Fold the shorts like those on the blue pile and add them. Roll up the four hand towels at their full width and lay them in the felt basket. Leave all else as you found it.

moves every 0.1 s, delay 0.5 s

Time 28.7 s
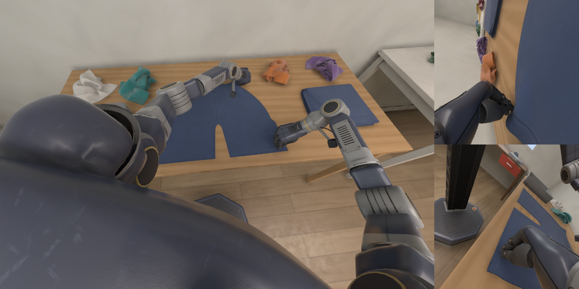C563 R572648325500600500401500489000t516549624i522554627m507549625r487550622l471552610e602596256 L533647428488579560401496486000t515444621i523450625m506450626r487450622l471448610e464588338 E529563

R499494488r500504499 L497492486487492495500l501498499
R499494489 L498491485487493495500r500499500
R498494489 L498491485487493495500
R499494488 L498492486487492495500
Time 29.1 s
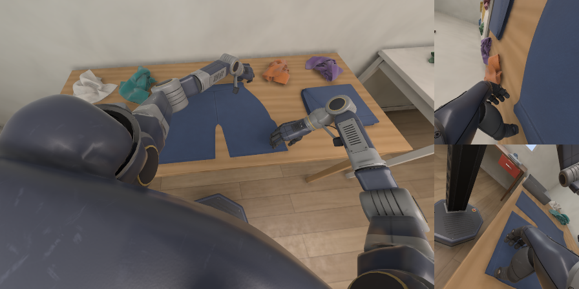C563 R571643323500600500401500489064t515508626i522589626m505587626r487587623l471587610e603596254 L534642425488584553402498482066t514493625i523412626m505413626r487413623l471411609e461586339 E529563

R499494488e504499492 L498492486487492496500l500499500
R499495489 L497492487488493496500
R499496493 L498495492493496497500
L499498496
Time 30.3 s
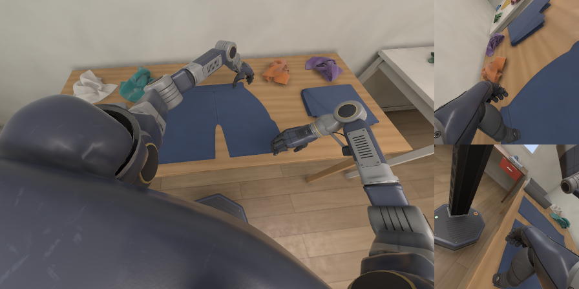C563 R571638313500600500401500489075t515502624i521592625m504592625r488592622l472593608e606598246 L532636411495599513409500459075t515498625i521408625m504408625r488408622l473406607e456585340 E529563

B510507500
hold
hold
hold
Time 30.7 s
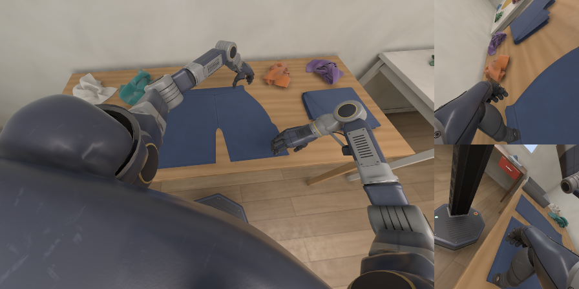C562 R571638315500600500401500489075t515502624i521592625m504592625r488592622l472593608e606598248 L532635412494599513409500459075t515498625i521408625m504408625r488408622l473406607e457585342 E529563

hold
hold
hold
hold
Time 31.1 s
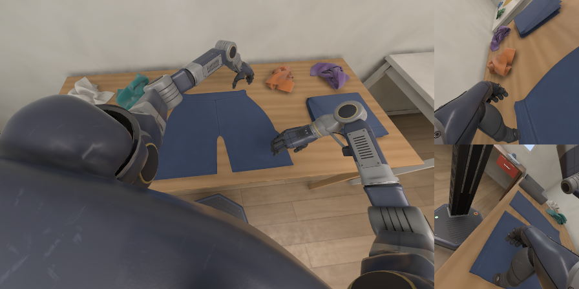C563 R571638312500600500401500489075t515502624i521592625m504592625r488592622l472593608e607598244 L532636410495599512409500459075t515498625i521408625m504408625r488408622l473406607e456584338 E529563

hold
hold
R499507496 L498509498498502499500
R497514493500500501500 L496519497496504498500
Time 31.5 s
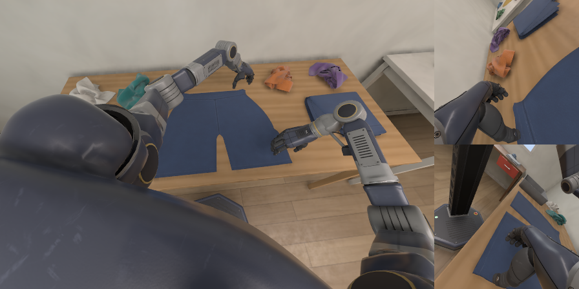C563 R571638314500600500401500489075t515502624i521592625m504592625r488592622l472593608e606598246 L532636411494599513409500459075t515498625i521408625m504408625r488408622l473406607e457584340 E529563

R497517491 L495522495495504498500
R498517491500500501500 L496520495495504498500
R498517494 L497519496497503499500
R499516497 L498516498
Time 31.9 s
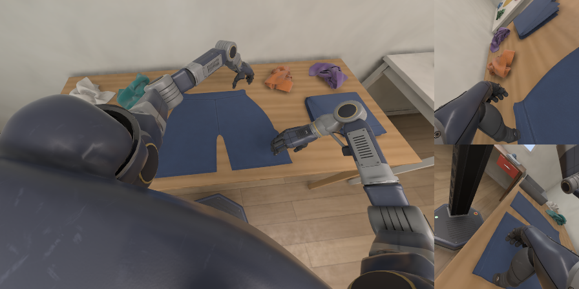C562 R571638314500600500401500489075t515502624i521592625m504592625r488592622l472593608e606598246 L532636411494599513409500459075t515498625i521408625m504408625r488408622l473406607e457585341 E529563

R500513499 L499513498
R500510499 L499510499
R499506499 L500505499
L500502498500500500500
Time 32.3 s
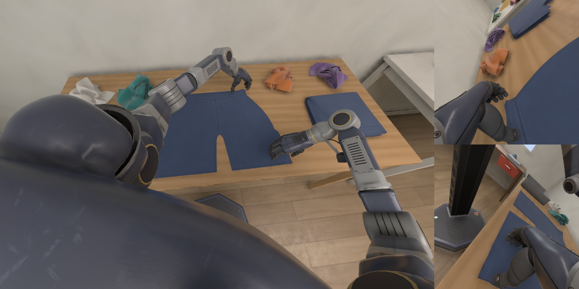C563 R570645310499600500401499489075t515502624i521592625m504592625r488592622l472593608e605602242 L531645410498600506406500465075t515498625i521408625m504408625r488408622l473406607e459588339 E529563

hold
Lt501499500
Rt500502500i500499500m501500500r500497500l501498501 Lt501497500i500502500m500502500r500502500l500502501
R499502499t500507500i500496500m500498500r500493500l501494501 L498502498t501491500i500505500m500503500r500506500l500506502
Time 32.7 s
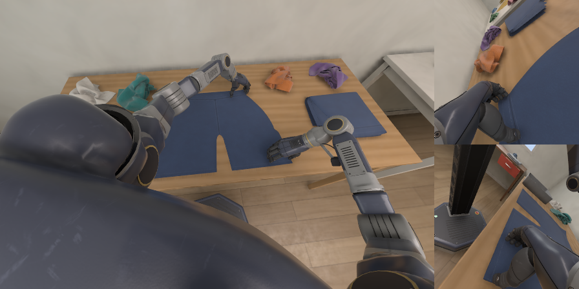C563 R570651310498600500401498489075t515502624i521592625m504592625r488592622l472593608e603604241 L530651409498600505406500466075t515498625i521408625m504408625r488408622l473406607e462589338 E529563

R498502499t500514500i500493500m500496500 L497502498t501480500i500510500m500506500r500506500
R497501499t501525499i500488500m500493500 L496502497t502467497i500518500m500510500r500506500l500505501
R496502499t502535495i500482499m500489499r500496500l500497500 L496502497t503462493i500520498m500513499r500506500l500505500
R496502499i500483499m500489499r500494500l500495500 L497502498t502471494i500517498m500513499r500509500l500508500
R497502499t501516497m500491500r500492500l499495500 L497502498i500512498m500511499r500511500l499509500
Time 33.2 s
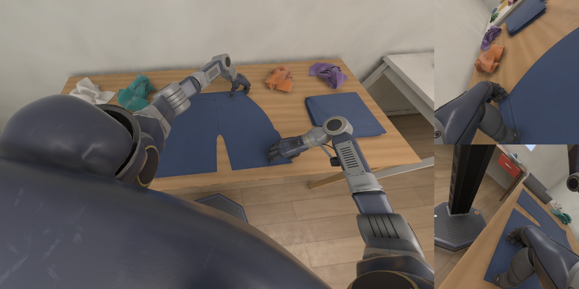C562 R570651310498600500401498489075t515501624i521592625m504591625r488592622l472593608e603605242 L531651410498600505406500465075t514499624i521409625m504408625r488408622l473406608e462589338 E529563

R498501499t500499501i500496500m500497501r500496500l499496500 L496501498t499503501i500503500m500503500r500506500l500505500
R498501499t499485504i500502501m500501501 L495500498t499516504i500495501m500499501l500502500
R497501498t499478504i500507501m500503501r500501500l500501500 L496500497t498526505i500488502m500493502r500496500l500497500
R497501498t499484503i500505501m500501501r500499500l500498500 L496500497t499519504i500492502m500498502r499500500l500501500
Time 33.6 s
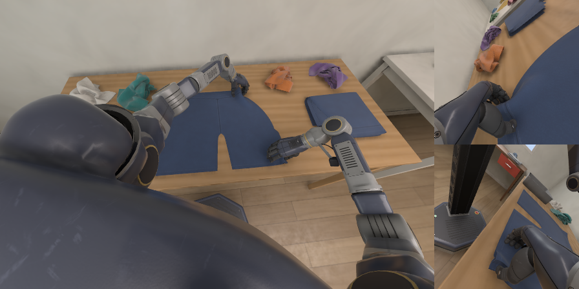C562 R569651310499600500401499489045t515522623i521581625m504584625r488585622l473587609e603605242 L530651409498600505406500466036t516473623i521425625m504419625r488415622l473414609e461590338 E529563

R497502499t499489501 L496501498t499516502i500493501m500497501r500499500l500499500
R497502499t499496501i500498500m500497501r500496500l500496500 L496502498t500508501i500499500m500501500r500503500l500503500
R497502499t500503500m501500500r500494500l500494500 L496502498m500502500
R497502499t500511498i500495499m500499499 L495502498t500499501i500505500m500505500r500504500l500503500
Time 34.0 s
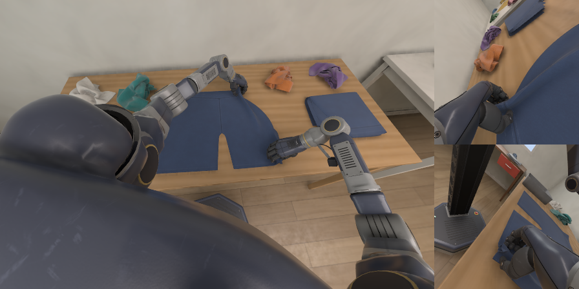C562 R567651310498600500401498489026t516533622i521572625m504576624r488579622l472581609e602605242 L529651409498600505406500466019t516464621i521432624m504427624r488424622l472422609e459591337 E529563

R496502499t501521496i500491499m500497499r500496500 L495502498t501489499i500506499m500502500r500505500l500505500
R496502498t502527492i500487497m500494498l501498500 L495502498t502476495i500513498m500505499
Rt502520494m500494499r500497500l501498500 Lt503469491i500516496m500508498r500505500l500505500
Rt501507498i500493499m500496500r500495500l500495500 L499502498t502480494i500511497m500507498r500504500l500504500
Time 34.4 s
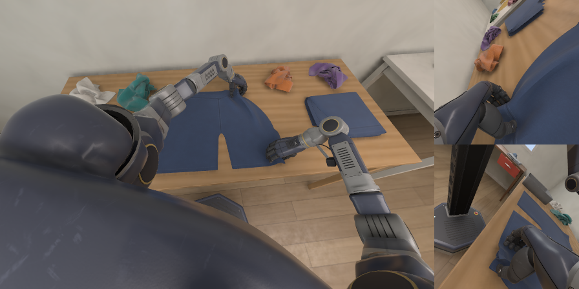C562 R566651310498600500401498489043t515519624i521576626m504576625r488578622l472579609e602605242 L528651408498600505406500466045t515482624i521423626m504423625r487423622l472421609e458591337 E529563

Rt499496502i500498500 Lt500496499i500505499r500506500l500506500
R500500499t499493503r500496500l500495500 Lt499506503i500501501m500501501r500506500l500506500
Rt499492504i500500501m500500501r500497500 Lt499508503i500499501m500500501
Rt499493503i500501501 Lt499508503r500503500l501503500
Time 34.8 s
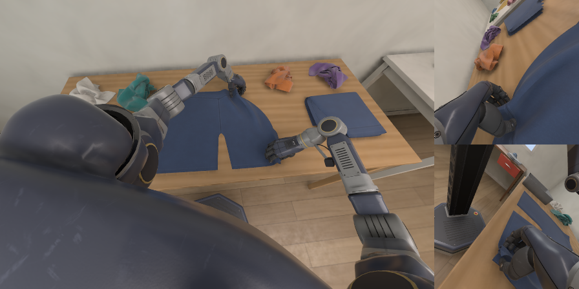C562 R565651310498600500401498489019t516536621i521568624m504572624r488572622l472574609e602606242 L526651408498600505406500466031t516474624i521429625m504427625r488429622l472426609e457592337 E529563

Rt499494502r500498500l500499500 Lt499506502i500499501m500500501r500503500l501502500
Rt500496501r500498500l500498500 Lt499505502i500499501r500502500
Rt500496501 Lt499505502i500499501
Rt500496501 Lr500501500l500501500
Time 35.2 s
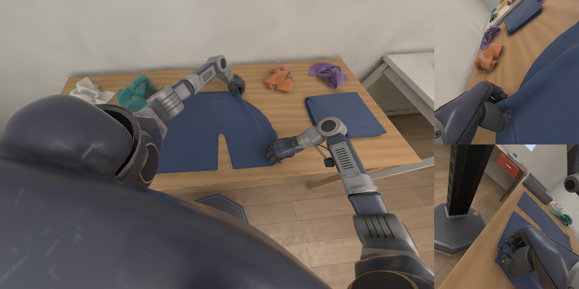C563 R565651310498600500401498489012t516540620i521565624m504569624r488567622l472569609e602606241 L526651408498600505406500466008t517458620i521438623m504434623r488435622l472433610e456592337 E529563

L499501499l500502500
Rt500496501 Lr500501500
Lt500504501i500499500l499500500
Rt500496502 Li500500501m500500501r500497500l500496500
Ri500498501m500496501 Lt500501501i500501500r500501500l500500499
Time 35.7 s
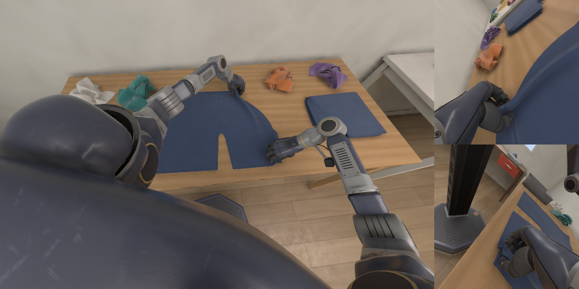C562 R565651310498600500401498489018t515534623i521565625m504569625r488563622l472565609e602606242 L526651408498600505406500466015t515466623i521436625m504435625r488439622l473437610e456592337 E529563

Lt500495499i500504499m500501500l500501500
Rm500496500 Lt501490497i500506498m500503499l500503500
Rt500504499i500497499m500498499r500497500l500497500 Lt501492498r500502500
Rt501514496i500492497m500496498 Lt500498500i500502500m500501500
Rt501516495i500491497r500497500l500497500 Ll500501500
Rt502521491i500488496m500495498 Lt501493498i499505499m500502500r500501499
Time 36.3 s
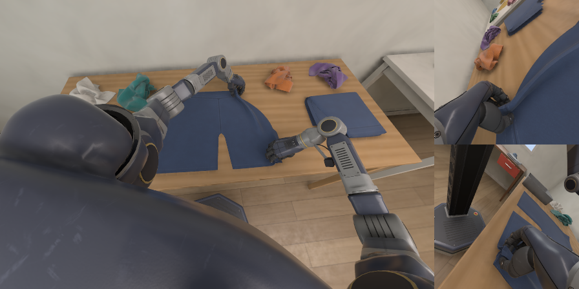C562 R565651310498600500401498489017t515534623i521565625m504567625r488563622l472565609e602606242 L526651408498600505406500466015t515466623i521437625m504435625r488438622l473436609e456592337 E529563

Rt502518492i500489496m500495498r500499500l500499500 Lt502485494i499509497m500504499r500502499l500502500
Rt504524487i499484494m501493498r500499500l500499500 Lt503475487i499515494m500507497
Rt504524487i499483494 Lt504473486i499517493m500508497r500502500
Rt504525487m501494498r500499500l500499500 Ll500501500
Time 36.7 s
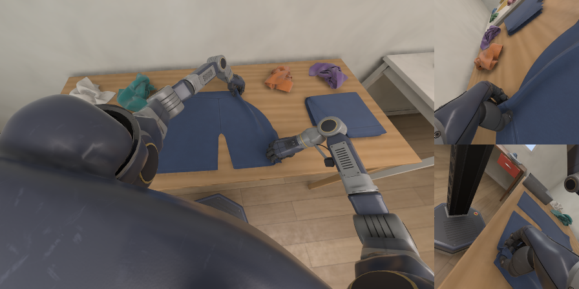C562 R565651310498600500401499489008t516539622i521561624m504564624r488561622l472563609e602606242 L526651408498600505406500466007t515461622i521440624m504438624r487440622l472438609e456592337 E529563

Ri499482494m500493498r500498500l500499500 Lt504474486
Rt504525486i499481493l500498500 Lt504473486i500518493m501508498r500502500l500502500
Rt504526486m500492497r500497500l500498500 Li500519493
Ri500480492m500492497l500498500 Lt505473485m501508497
Lt504472485i500520492m500509496r500502500l500501500
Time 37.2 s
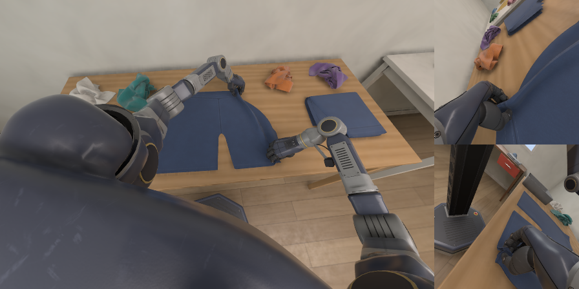C562 R565651310498600500401498489001t515544621i521560624m505561624r488560622l472561609e602606242 L526651408498600505406500466002t515457621i520441624m504440623r487442621l472440609e456592337 E529563

Rt505527485l500499500 Li500520492l500501500
Rm501491497r500498500
Lr500502500l500501500
Rl500499500 Lt504471484
Ri499479492 Li499521491
R499495499e503496501 L499495499
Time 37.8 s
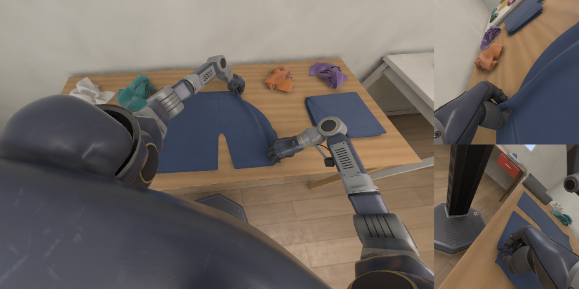C562 R565651310498600500401498489001t515544621i521560625m504560624r488557622l472558609e602606242 L526651408498600505406500466002t516457622i521441625m504441624r487444622l472443609e456592337 E529563

R497486498t504528485m500491496e505494502 L497486498
R495480498e504494503 L496480498i496520492m501509497
R493479498r500499499l500499500e503495504 L495480499
R492480498i499478491m500491496e503495505 L494483499l500501500
R492481498t504529484r500498500e502495505 L494484499i496521491m501509496r500501500e493492503
R492480498e502495505 L494484499t503471484i496522491
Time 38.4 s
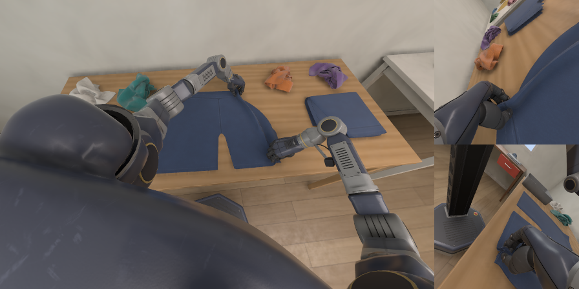C563 R564650310498600500401498489001t515544621i521560625m505560625r488556622l472557609e602605242 L526651408498600505406500466001t517457622i524441625m503441624r487446622l472444609e456592337 E529563

R492481498e502494506 L494484499
R494487498m501490496 L495489499
R498494499r500499499 Lt502470484m500509496l500501500
hold
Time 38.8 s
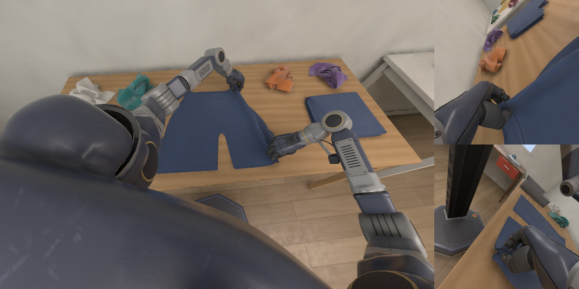C563 R562642309499600500401499489001t515544622i520560626m504560625r488555622l472557609e604603243 L524643408498600505406500466000t517457622i524440626m504442625r487446622l472444609e452590337 E529563

Rl500499500 Lt502470483r500501500
Lt502470483i495523490m501510496
hold
Lt502469483
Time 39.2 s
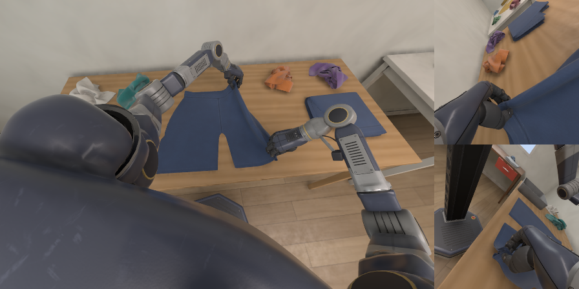C563 R559635309499600500401499489000t514545622i517561626m503559625r487554622l472556609e605601244 L521637408498600505406500466000t518457622i524441626m504442625r487447622l472445609e449588338 E529563

Li490518492m500511495r500501500l500501500
Lm500512494
Li492519491
Li500523490
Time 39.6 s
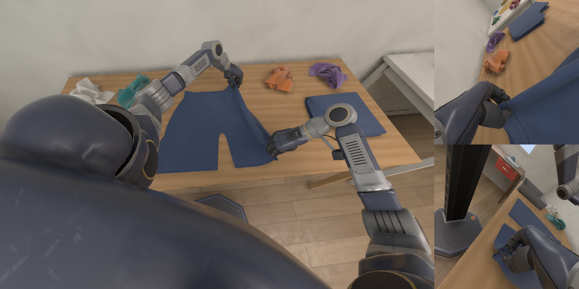C563 R559634309498600500401498489000t514545622i517561626m503559625r487554622l472556609e605601244 L521637408498600505406500466000t518457623i525441626m504442625r487448622l472446609e449588338 E529563

hold
Li497522490
hold
hold
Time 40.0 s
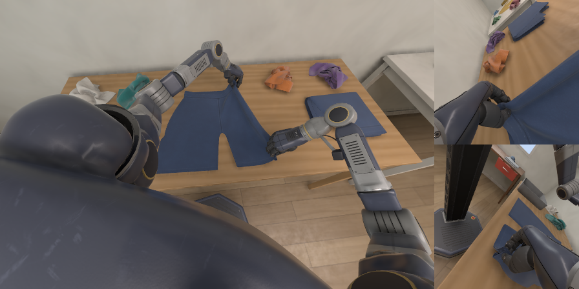C563 R559634309498600500401498489000t514545622i517561626m503559625r487554622l472555609e605601244 L521637408498600505406500466000t511454622i519442626m504440626r487448622l472446609e449588338 E529563

hold
hold
R498498498 L499498499
R490491498 L495497498501500499500
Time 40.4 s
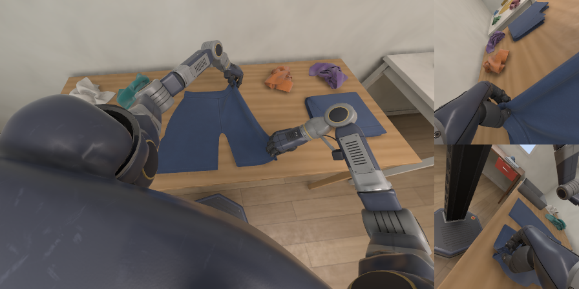C563 R559634309498600500401498489000t514545622i517561626m503559625r487554622l472555609e605601244 L521637408498600505406500466000t513454622i524443626m504440626r487448622l472447609e449588338 E529563

R482483497500500499500 L491495498502501498500
R479479496500500498500 L489495498502502498500
R478479496500501498500 L489496497501501498500
R478480497500500498500 L490496497501501498500
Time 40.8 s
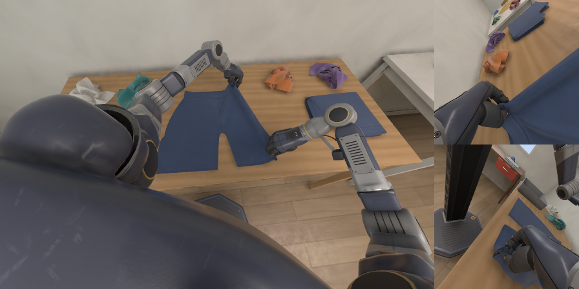C563 R559634309498600500401498489000t514545622i517561626m503559625r487554622l472555609e605601244 L521637408498600505406500466000t511454622i520442626m504440626r487449622l472447609e449588338 E529563

R479480497501500498500 L490495497502502498500
R478480496501500498500 L489493498502502497500
R476481496500500498500e498489517 L487491497503502497500
R474482496500500498500i503477491e497488519 L486491497503502497500
